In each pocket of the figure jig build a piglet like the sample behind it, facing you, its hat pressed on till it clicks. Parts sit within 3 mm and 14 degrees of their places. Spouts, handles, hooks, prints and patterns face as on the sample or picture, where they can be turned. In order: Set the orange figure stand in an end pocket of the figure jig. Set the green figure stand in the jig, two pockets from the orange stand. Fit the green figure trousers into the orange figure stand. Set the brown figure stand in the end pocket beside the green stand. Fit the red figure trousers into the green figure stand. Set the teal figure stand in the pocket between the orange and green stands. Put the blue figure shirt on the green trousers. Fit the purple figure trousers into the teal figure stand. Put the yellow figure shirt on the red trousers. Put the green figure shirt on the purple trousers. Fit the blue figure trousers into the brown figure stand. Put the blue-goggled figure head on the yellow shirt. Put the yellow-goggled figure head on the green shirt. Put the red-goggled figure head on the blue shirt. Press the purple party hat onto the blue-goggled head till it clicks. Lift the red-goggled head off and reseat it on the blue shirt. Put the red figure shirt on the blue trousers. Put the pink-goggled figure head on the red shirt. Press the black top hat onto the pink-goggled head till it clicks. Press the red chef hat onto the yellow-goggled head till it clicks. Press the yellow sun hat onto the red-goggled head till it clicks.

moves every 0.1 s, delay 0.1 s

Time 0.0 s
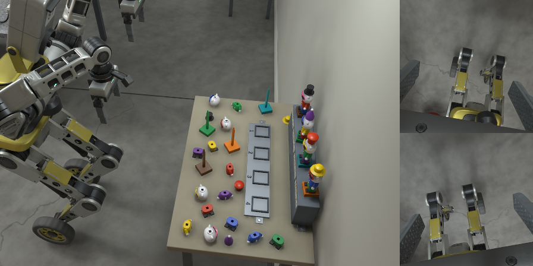C549 R434718462500600500481500402110e376675420 L447701540500600500481500402110e404669592

hold
R500498500 L500498500
R500492500e500492500 L500492500e500492500
R500485500e500484500 L500485500e500484500
R500479500e500479500 L500479500e500479500
R500475500e500478501 L500475500e500478498
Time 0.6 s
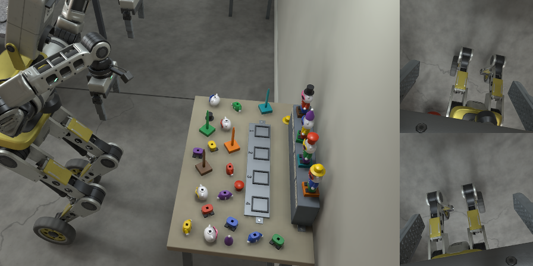C549 R434712462500600500481500402110e376670420 L447695540500600500481500402110e404663592

R500474500e500478501 L500475500e500478498
R500478500e500479500 L500478500e500479500
R500479500e500479500 L500479500e500479500
R500480500e500479500 L500479500e500479500
R500479500e500479500 L500479500e500479500
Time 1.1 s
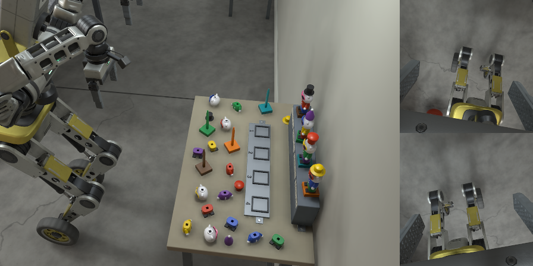C549 R434699462500600500481500402110e376658420 L447682540500600500481500402110e404652592

R500479500e500479500 L500479500e500479500
R500480500e500479500 L500480500e500479500
R500481500e500480500 L500481500e500480501
R500485500e500481499 L500485500e500481502
R500492500e500487498 L500492500e500487503
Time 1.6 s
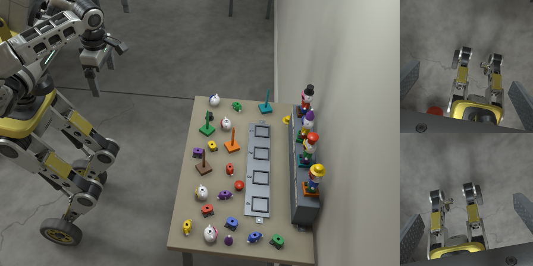C549 R434689462500600500481500402110e376647420 L447672540500600500481500402110e404641592

R500498500
hold
hold
hold
hold
B503500496
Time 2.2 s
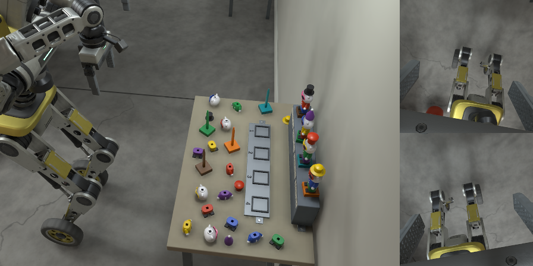C549 R434688462500600500481500402110e376646420 L447671540500600500481500402110e404640592

B512500486
B524499471
B536499457
L502501498 B545498446
R500500499 B553497437
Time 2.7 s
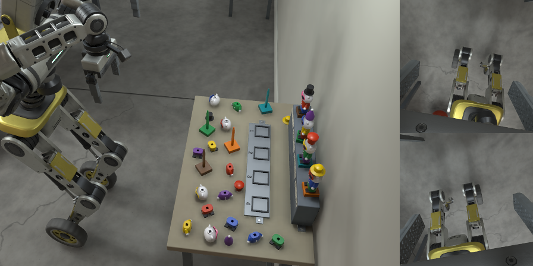C549 R440688449500600500469500405110e378646414 L463671524500600500469500405110e426639582

L501500498 B558496430
B561496426
B561496426
B559496429
B554496434
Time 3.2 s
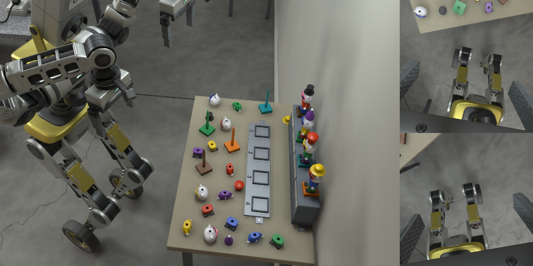C549 R449688416500600500445500417110e380646399 L492671483500600500445500417110e471639548

B547497442
R499500500 B538498453
L499499502 B528499465
B517500479
R500499502 B507500494
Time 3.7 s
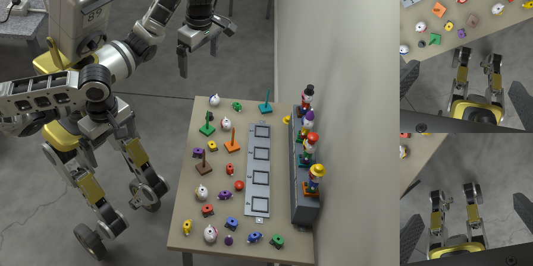C549 R450688396500600500432500427110e379646390 L502671455500600500432500427110e493639523

L499499503 B503500509
B506500523
R501500500 B511501536
B516501548
L502501501 B520501558
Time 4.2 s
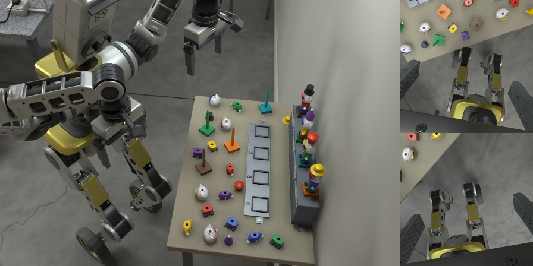C549 R462688398500600500440500420110e392646385 L508671462500600500440500420110e492640529

R501500501 B522501566
B524501572
B524501575
B524502574
B523502571
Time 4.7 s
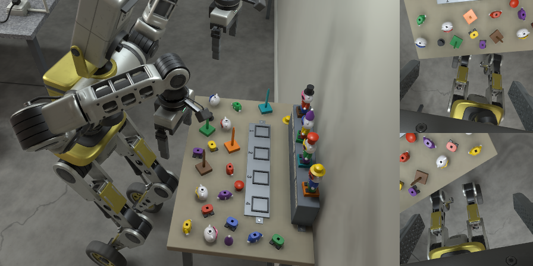C549 R494688409500600500463500407110e430646378 L522671483500600500463500407110e489640543

B521501565
B518501557
B515501547
B511501535
B507500522
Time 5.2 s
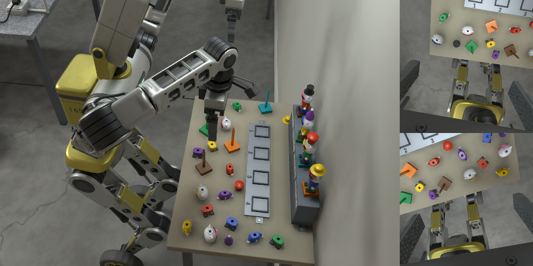C549 R516688423500600500482500402110e459646379 L528671501500600500482500402110e484640553

R499500499
R499500498 L499499498
hold
hold
hold
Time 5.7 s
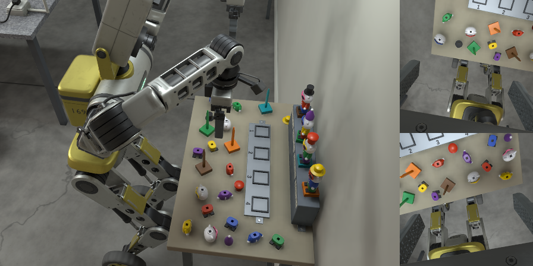C549 R517688423500600500483500401110e461646379 L528671501500600500483500401110e483640553

R501504503500499500460 L501505502500498500500
R502510508500497500460 L501510505500496500500e504506510
R505519516500495500460 L503520511500492500500e509513518
R507526522500492500460 L504529515500489500500e512519525
R509533527500490500460 L505536518500486500500e514525530
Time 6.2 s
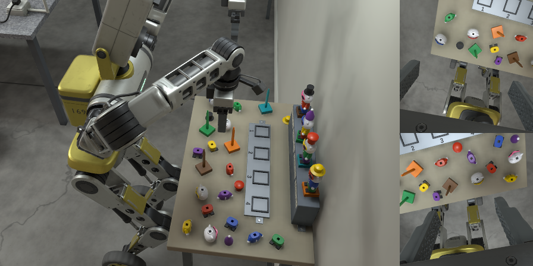C549 R519696429500600500491500400038e465647381 L529679505500600500495500400110e486645560

R509537530500489500488 L505541520500484500500e514529531
R510539532500489500500 L506543522500483500500e508527529
R510538532500489500500 L506543522500483500500e501521525
R509538532501489500500 L505543522500483500500e501523524
R509538531501489499500 L505543522500483500500e503527524
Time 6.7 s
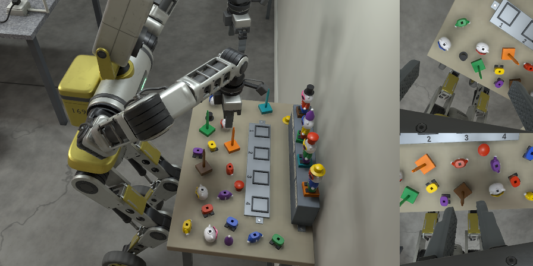C549 R524716446500600500512500401026e479650391 L532702517500600500526500403110e490658575

R510539531500489500500 L506543522500483500500
R510539532500489500500 L506543522500483500500e500527520
R510538532501489500500 L505543522500483500500e500530519
R509537531501489499500 L505542521500483500500e500531518
R509534528500490499500 L505538519500485500500e499528515
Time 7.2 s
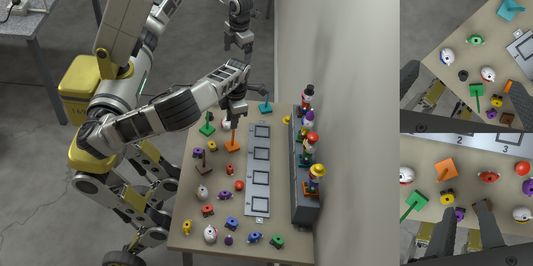C549 R529737463500600500532500405026e493659405 L535725529500600500555500416110e491674586

R508530524500491500500 L504532516500487500500
R505521517500494500500 L503522511500491500500
R503513510500496499500 L502513507500494500500
R501506505 L501506504
L500502501
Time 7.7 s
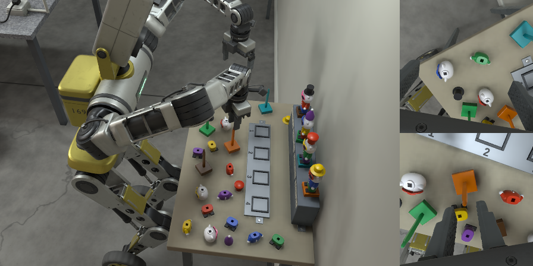C549 R531747472500600499542499409026e498666413 L536736534500600500567500426110e489681589

hold
hold
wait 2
R500508500
R501516500500501500500e503505503
R500522500e505508504
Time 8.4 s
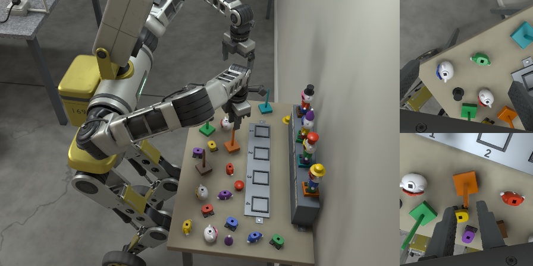C549 R531750472501600500542499409026e499667414 L536736534500600500567500426110e489681589

R500522500500501501500e505509504 Le501503501
R500518500
R500512500
R500506500
R500503500500500499474
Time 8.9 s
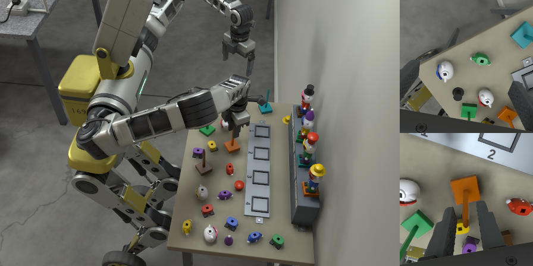C549 R531759472500600500541500409026e501671415 L536736534500600500567500426110e490681589

hold
R500499500
hold
R500498500
R501494498
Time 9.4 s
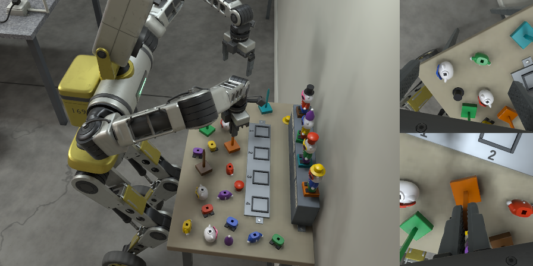C549 R531759472501600500541499409006e501671415 L536736534500600500567500426110e490681589

R502488495500501500500 L499500499500501500460
R504482487500504500500 L497501495500504500460
R507480477501506500500 L494503490500510500460
R511484464501509501500 L488505480500519500460
R514489455500512501500e490494470 L482507472500527500460
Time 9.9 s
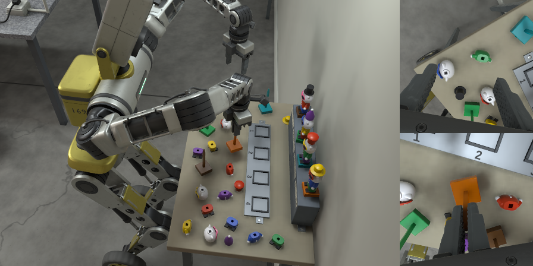C549 R534751464500600500534500406006e498667406 L534737531500600500559500419067e491681588

R516494451500513500500e489495471 L478509466500533500474
R516496450499513500500e491504467 L476510464500536500500
R516498449499513500500e493511465 L475511463500537500500
R516500450500513500500e492511468 L476510462500537500500
R516501450500513500500e492515470 L476510462500537501500
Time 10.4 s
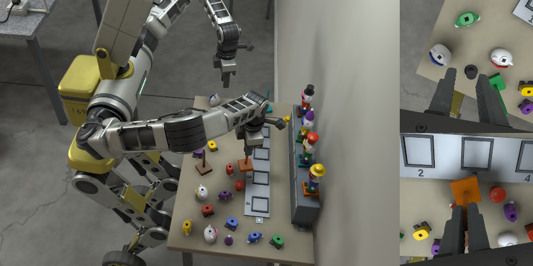C549 R542749437500600500511500401006e493669389 L522742512500600500499500400026e501676579

R516502451500512500500 L476510463500537501500
R514507456500511500500 L478509465499534500500
R512511463499510500500e497518482 L480508469499530500500e518494470
R508511474499507500500 L485506478500522500500
R505508483500504500500 L491504486500514500500
